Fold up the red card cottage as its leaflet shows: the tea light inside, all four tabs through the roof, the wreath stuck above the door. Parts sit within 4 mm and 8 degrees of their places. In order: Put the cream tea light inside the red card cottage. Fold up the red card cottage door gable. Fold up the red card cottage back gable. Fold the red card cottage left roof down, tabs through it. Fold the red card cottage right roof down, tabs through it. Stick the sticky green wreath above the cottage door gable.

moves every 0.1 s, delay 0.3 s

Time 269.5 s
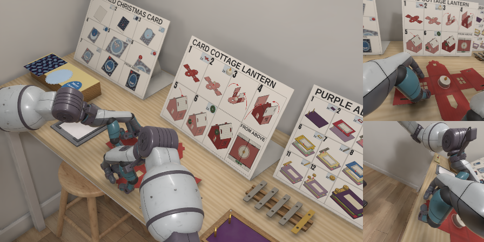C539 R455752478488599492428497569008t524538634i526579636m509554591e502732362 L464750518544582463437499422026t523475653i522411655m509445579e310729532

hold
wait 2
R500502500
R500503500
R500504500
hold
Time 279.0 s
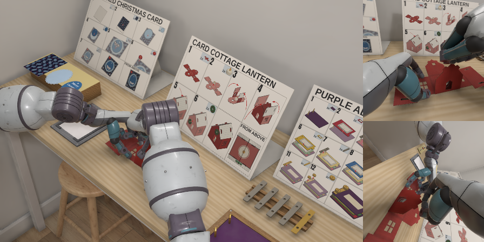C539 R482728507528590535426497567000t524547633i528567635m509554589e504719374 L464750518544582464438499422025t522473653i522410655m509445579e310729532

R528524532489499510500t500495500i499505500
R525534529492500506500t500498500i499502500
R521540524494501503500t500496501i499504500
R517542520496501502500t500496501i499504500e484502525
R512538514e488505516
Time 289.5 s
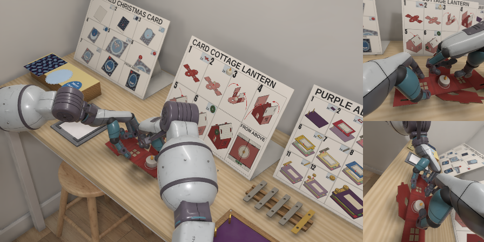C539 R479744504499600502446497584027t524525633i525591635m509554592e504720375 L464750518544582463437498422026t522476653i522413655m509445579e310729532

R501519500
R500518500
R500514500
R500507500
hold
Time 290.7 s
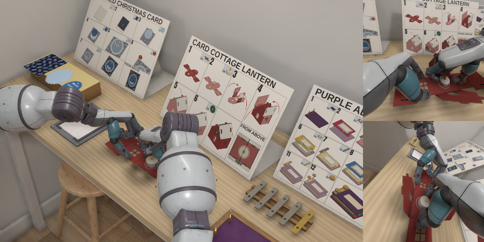C539 R479753504499600502445497584022t524528633i525587635m509554592e502724374 L464750518544582463437498422026t522476653i522413655m509445579e310729532

Rt500498500i500499500
Rt500500499i500498499m500500499
Rt501502499i501497498m500500496
hold
Rt501504499i501496499m500500496
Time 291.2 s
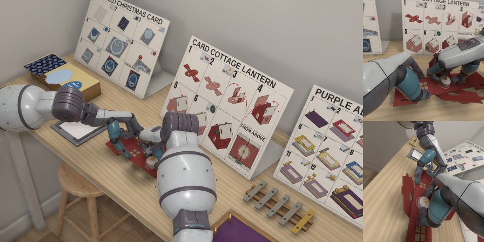C539 R479752504499600502445497584020t524529633i525584635m509554592e502724374 L464750518544582463437498422026t522476653i522413655m509445579e310729532

Rt500504499m500500496
Rm500500496
Ri500495499m500500496
Rm500500496
hold
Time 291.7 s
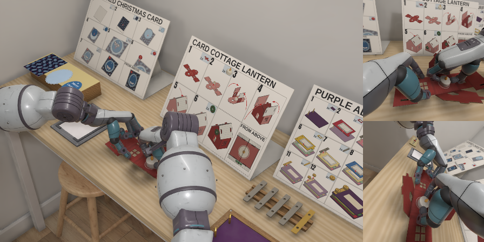C539 R479753504499600502445497584017t525531633i526584635m509554586e502724374 L464750518544582463437498422026t522476653i522413655m509445579e310729532

Ri501495498m500500496
hold
R500501500
Rm500502499
R499501500
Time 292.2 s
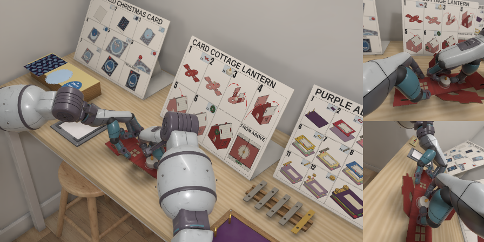C539 R479752504499600502445497584017t525532633i526584635m509554580e502724374 L464750518544582463437498422026t522476653i522413655m509445579e310729532

hold
R499500500
hold
Rt500501499i501497499
Rt500500499i500499500
Rt500499500i500501500
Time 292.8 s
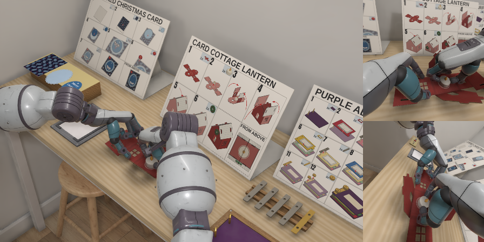C539 R479753504499600502445497584018t525532633i526584635m509556579e502724374 L464750518544582463437498422026t522476653i522413655m509445579e310729532

Rt500499500
Rt500499500i500501499
Rt500498500i500501500
Rt500494502i499505500m500500501
Rt500494500i499506500m500499506
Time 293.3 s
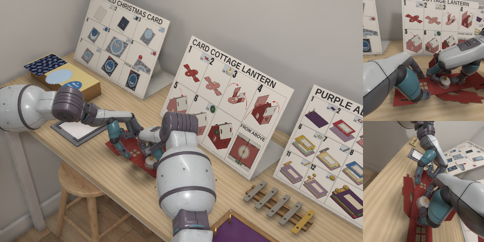C539 R479752504499600502445497584020t525531633i526585636m509556579e502724374 L464750518544582463437498422026t522476653i522413655m509445579e310729532

Rt500497500i499504500m500498509
Rm500498509
Rm500500507
Rm500500505
hold
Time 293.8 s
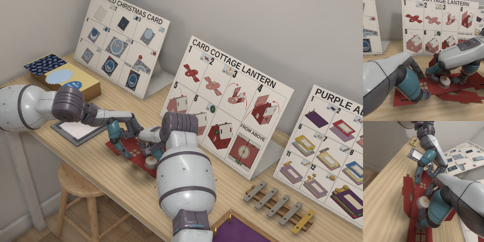C539 R479753504499600502445497584027t524525633i525591635m509554587e502724374 L464750518544582463437498422026t522476653i522413655m509445579e310729532

hold
R500497500
R500492500
R500483500e504489502
R500476500e504486504
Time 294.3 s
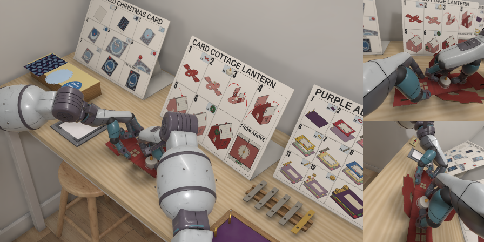C539 R479752504499600502445497584027t524525633i525591635m509554592e502724374 L464750518544582463437498422026t522476653i522413655m509445579e310729532

R501469500e504483505
R502466500e503483506
R505464500e504481506
R508466500
R511470500
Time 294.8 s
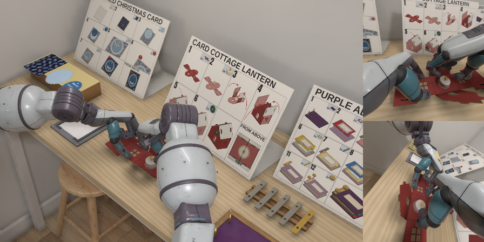C539 R479742504499600503445497584027t524525633i525591635m509554592e504718375 L464750518544582463437498422026t522476653i522413655m509445579e310729532

R511475500
R509482500
R507488500
R504495500
hold
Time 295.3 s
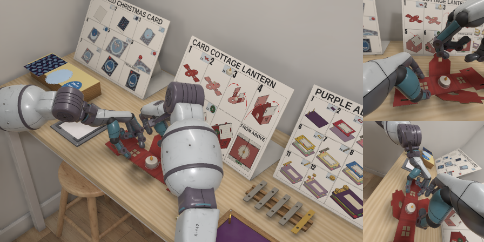C539 R484726504499600503445497584027t524525633i525591635m509554592e506710377 L464750518544582463437498422026t522476653i522413655m509445579e310729532

hold
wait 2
R500500500t500498504i499504506
Rt500488515i497516516
Rt500475519i497530517
Rt499467514i499529511
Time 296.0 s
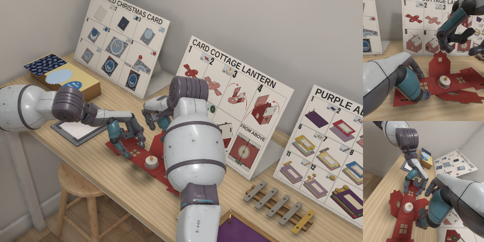C539 R485724504499600502445497584027t524525633i525591636m509554592e506710378 L464750518544582463437498422026t522476653i522413655m509445579e310729532

Rt499473505i500521502
Rt497485500
Rt498494499i500503499
hold
hold
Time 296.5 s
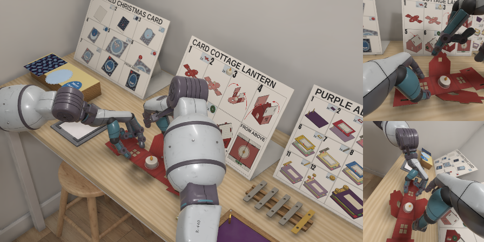C539 R485724504499600502445497584081t524489653i522628653m509554592e506710378 L464750518544582463437498422026t522476653i522413655m509445579e310729532

R502500500499502502500t500503501i500498501
R504500500499504503500t500506501i500495501
R507500499498508506500t500509501i500492501
R510499498498511508500t499510500i500491500
R513498497497514510500t499510500i500490500
R515498496497515511500t500511500i500490500e503501488
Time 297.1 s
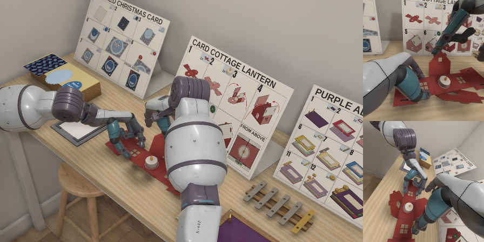C539 R486724503495600501450497587075t522492653i522622655m509554592e506710377 L464750518544582463437498422026t522476653i522413655m509445579e310729532

R516499495497516512500t500511500i500494500e504500487
R516499495497517513500t500506500i500495500
R515499496497517513500t500505500i500496500
R515499496497517512500t500506500i500492500
R515500496496517512500t500501500i500499500
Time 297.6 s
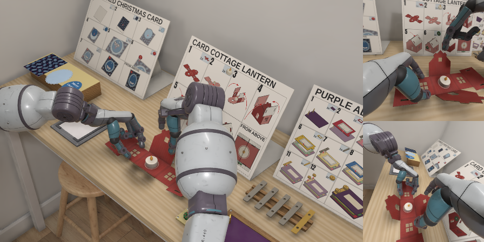C539 R492723501473596500479494598053t522508653i522609655m509554592e507711372 L464750518544582463437498422026t522476653i522413655m509445579e310729532

R515499496497517512500t500504500i500495500
R515500496497516512500t500499500i500502500
R514502496497515511500
R512507498497512509500
R511511500498509506500
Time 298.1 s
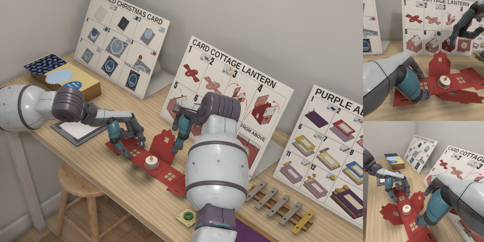C539 R498722499456590504506498600046t522512653i522603655m509554592e508713365 L464750518544582463437498422026t522476653i522413655m509445579e310729532

R508514503499505503500
R507514504500503502500
R504512504
R503509503
hold
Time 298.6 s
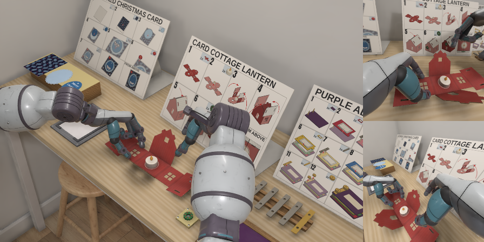C539 R503727500448585508520502598049t522511653i522606655m509554592e507716363 L464750518544582463437498422026t522476653i522413655m509445579e310729532

hold
hold
R499503500t500499500
R497506501500501500500t500498500i500501500
R493512502500502500500i500502500e500503495
R490515502500502500500i500501500
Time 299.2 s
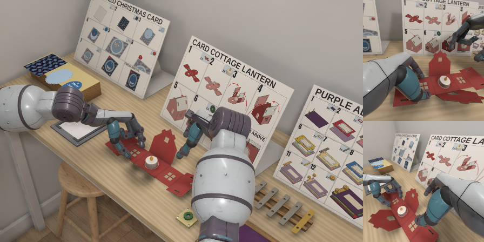C539 R503729500448585509520502598049t522511653i522606655m509554592e507718363 L464750518544582463437498422026t522476653i522413655m509445579e310729532

R487518499501503500500t500498500i500502500
R484518496502503499500
R482517491504503499500t500498500i500502500
R480513487505502499500
R480510482507503499500
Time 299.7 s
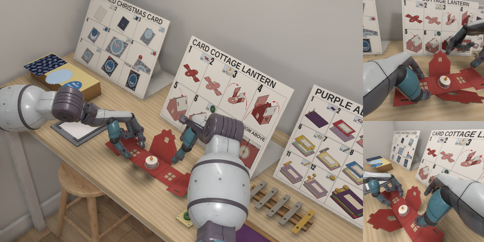C539 R499735501448585511524502597052t522509653i522608655m509554592e507721359 L464750518544582463437498422026t522476653i522413655m509445579e310729532

R479507480507503498500
R480505481507506499500
R481504485505510499500e498505469
R483504491504516499500
R484503496502519499500
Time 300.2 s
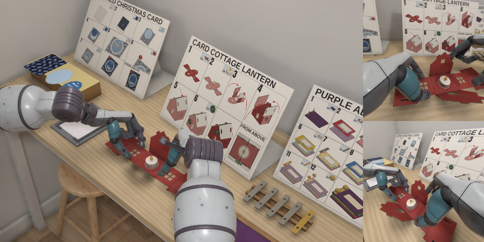C539 R488741493453585524530490595054t522507653i522609655m509554592e505728344 L464750518544582463437498422026t522476653i522413655m509445579e310729532

R487502501501520501500
R491501505499519502500
R496501510496516503500
R500500513494511504500
R505501514493506505500
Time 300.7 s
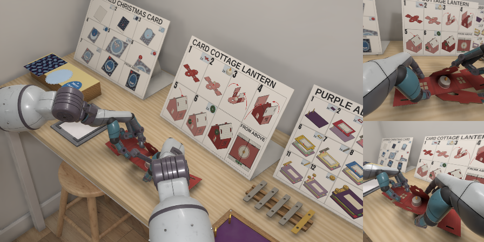C539 R482742491463584540558487581054t522507653i522609655m509554592e503732338 L464750518544582463437498422026t522476653i522413655m509445579e310729532

R506500512493502505500
R505500509494500504500
R503500506496499502500e503492511
R502499504498500501500
hold
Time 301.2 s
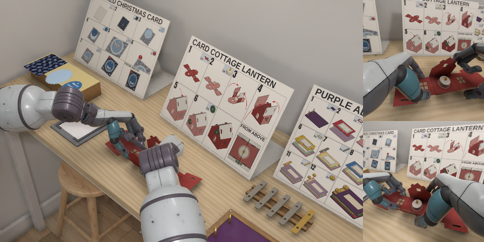C539 R483742497460585535566500575054t522507653i522609655m509554592e504732348 L464750518544582463437498422026t522476653i522413655m509445579e310729532

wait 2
Lt500491499i501507499m500500501
R500501500 Lt499495499i500501499m500501506
Lt499501500i499495500m500499509
Lt499503500i499493500m500498510
Li499493500m500499508
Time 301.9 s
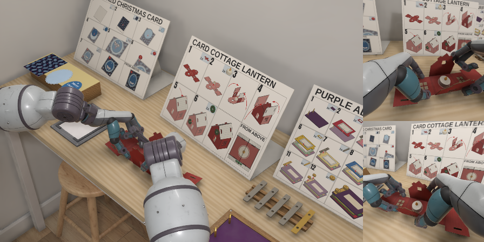C539 R483742498459585534566502575054t522507653i522609655m509554592e504730349 L464750518544582463437498422026t522476653i522413655m509445579e310729532

Lt499504500m500501505
Lm500502503
Li500498501
Lt498503500
hold
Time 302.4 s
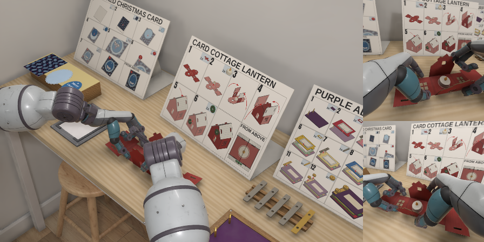C539 R483742498459585534566502575054t522507653i522609655m509554592e504730349 L464750518544582463437499422031t522477653i522406654m509445592e310729532

hold
R501500500 L500499500i499499500
L499495501t499499500i500502500
R501500501 L496488503502500502500t500499500
L492482506504501505500t501495500i501506499m500500499
R501500501 L485478512507501509500t500499500i500503500m500499500
L478479517510501513500t500496500i500505500
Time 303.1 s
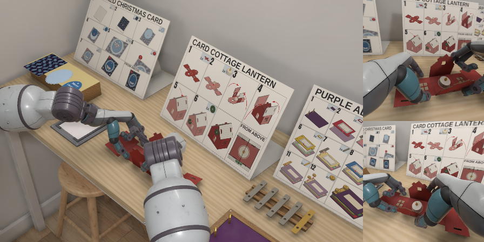C539 R483742498459585534566502575054t522507653i522609655m509554592e504730349 L463748519543583464438499422032t521479653i522406655m509446593e310728532

L472484522513501516500t500494500i500506500m500500501e499470509
L469491525515501518500t500490500i501510500
L471499525514501517500t500489500i501511500
L477505520511501514500t500489500i501511500
L486508513507500510500t500490500i501505500
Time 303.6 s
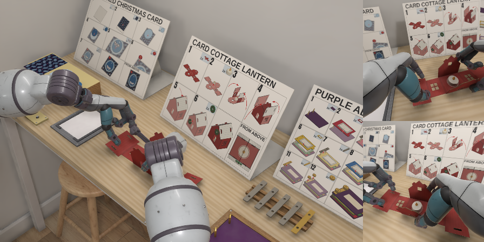C539 R484742498459585534566502575054t522507653i522609655m509554592e504730350 L453741527527594477437499423024t521473653i522413655m509446593e309716536

L493506508505500506500t500497500i500504500
L497504503t500496500
Lt500498499i500504499m500500499
Lt500499500i500501500
Lt500499500
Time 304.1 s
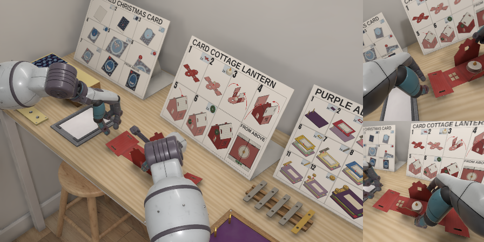C539 R484742498459585534566502575054t522507653i522609655m509554592e504730350 L444743535509599491436499423005t521460653i524424655m509446593e309713537

hold
Lm500500501
hold
L500501499
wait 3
L501504500
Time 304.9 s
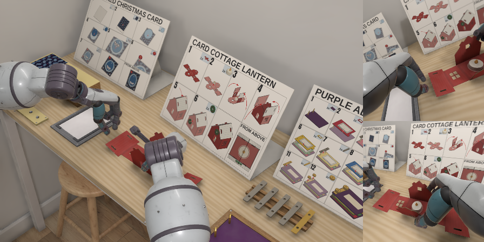C539 R484742498459585534566502575054t522507653i522609655m509554592e504730350 L443743535509599492436499423002t521458653i524426655m509446593e309713537

L501509500500499500500
L503514499499499498500
L504515497497499496500
L504512496493500492500e488506497
L504507496490500488500
L503502497488500485500
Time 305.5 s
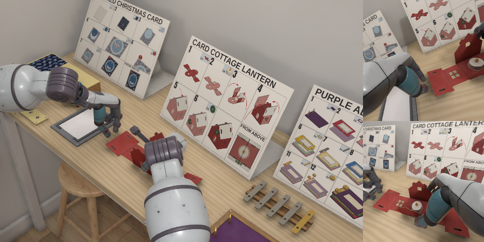C539 R484742498459585534566502575054t522507653i522609655m509554592e504730350 L444747534511599491437500423002t521458653i524426655m509446593e309716536

L504500496486500484500
L506500496486500483500
Rm499501501 L508501494486500483500
L509502492487500485500
L510502491489500488500
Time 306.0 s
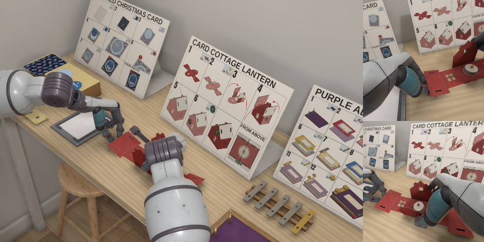C539 R484742498459585534566502575054t522507653i522609655m509554592e504730350 L448749531534589471437498423002t521458653i524426655m509446593e298720533

L511500490492500491500e498507497
L511498490495500493500
L511492491497500496500
L510488491
L510483491
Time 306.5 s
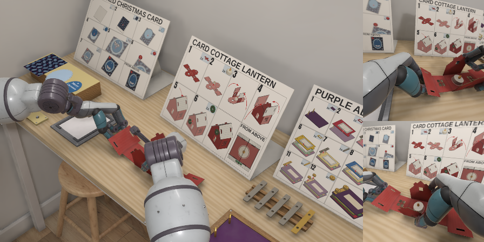C539 R484742498459585534566502575055t522507653i522609655m508555593e504730350 L453749527549576457436497423002t521458653i524426655m509446593e295724531

L510481491
L511481490501500501500
L512483489502500502500
L514484487503500503500
L515486487504500504500
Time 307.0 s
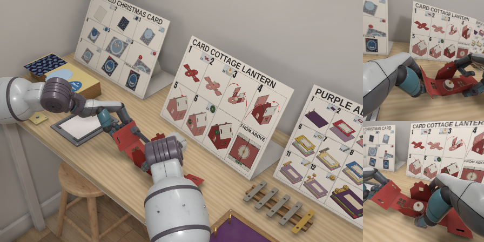C539 R484742498459585534566502575055t522507653i522609655m508555593e504730350 L459741522550575456436497423002t521458653i524426655m509446593e301724532

L516489487504500504500e527494505
L515492487503500505500
L511495490503500504500
L507497494
L503499497501500501500
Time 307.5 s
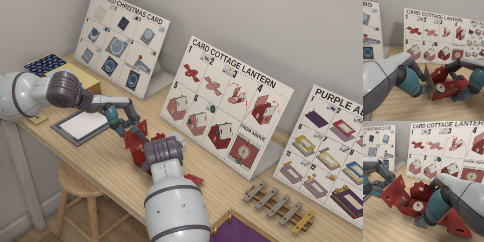C539 R484742498459585534566502575055t522507653i522609655m508555593e504730350 L466735515545580460437498423002t521458653i524426655m509446593e314723534

hold
hold
hold
Rt500504500i500496500 L502500498
Rt500508500i500493500 L503500496
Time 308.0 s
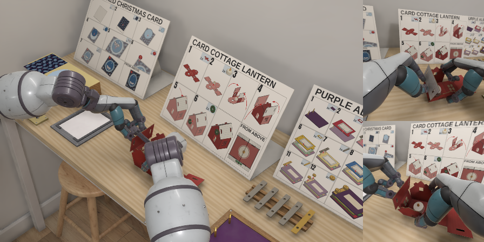C539 R484742498459585534566502575055t522507653i522609655m508555593e504730350 L468734514543582462437498423002t521458653i524426655m509446593e318722535

Rt500511500i500490500 L502500496
R500501500t500512500i500501500
Rt500500501i500499500
Rt500501500i500496500m501499496
R500501500t500499500i500493500
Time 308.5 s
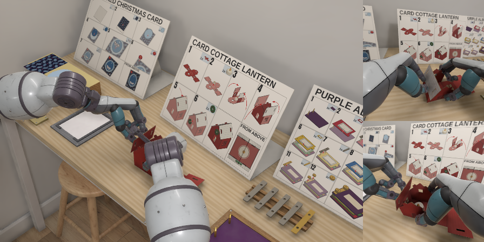C539 R484742498459585534566502575043t521516653i521605655m508555593e504730350 L468734512543582462437498423002t521458653i524426655m509446593e319723535

Rt500503499
Rt500505500m500500496
Rt500506500i501496500m500500496
Rm500500496
Rm500500496 L502500499
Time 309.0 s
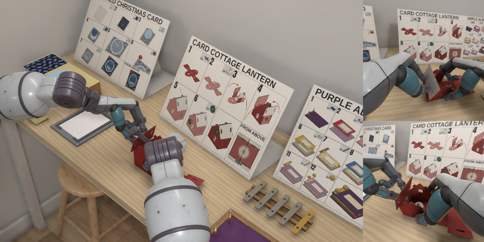C539 R484742498459585534566502575043t522514653i521602655m509554588e504730350 L468734513543582462437498423002t521458653i524426655m509446593e319723535

Ri500495500 L503498497
L505497495
L504496495
L504496496
L503497497
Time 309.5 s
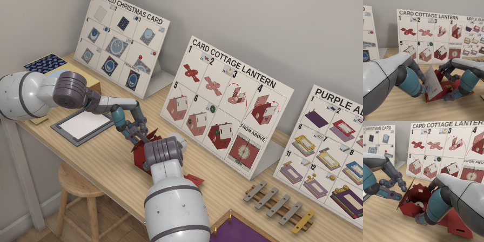C539 R484742498459585534566502575043t522515654i522602655m509554584e504730350 L469733512543582462437498423002t521458653i524426655m509446593e320723535

L504497497i500499499
L504498497
L504498497
L503499497
L503500498i500500501
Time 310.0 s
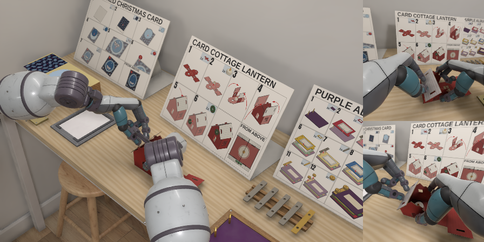C539 R484742498459585534566502575043t522515654i521602655m509554584e504730350 L471731510543582462437498423002t521458653i524426654m509446593e323723535

L502501498
hold
hold
hold
L500500500
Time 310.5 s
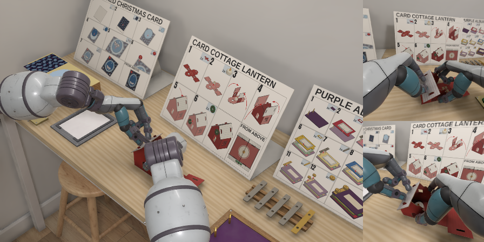C539 R484742498459585534566502575043t522515654i521602655m509554583e504730350 L472731509544582462437498423002t521458653i524425655m509446593e324723535

R500500500 L500499501500500500500
hold
Rt500503500i501497500
Rt500501500i500499500
Rt500499500i500501500
hold
Rt500499500i500501500
Rt500499500i500501500
Rt500497500i500503500
Rt500493500i500506500m500500503
Rt500493500i500506500m500500506
Rm500500507
Ri500502500m500500506
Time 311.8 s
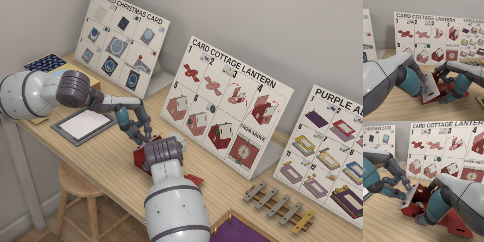C539 R484742498459585534566502575048t522512654i521605655m509554583e504730349 L472731509544582462437498423002t521458653i524425655m509446593e324723535

hold
Rm500500502
hold
hold
R502498498
